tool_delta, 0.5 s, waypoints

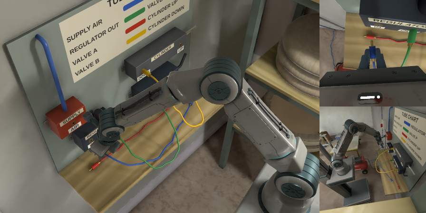R -207 1048 717, -27 95 19, 53 -2 85, 14. Base. Camera 1179, -1 75 66, 100 1 0

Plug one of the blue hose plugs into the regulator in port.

R516508498494500522486 B500500500
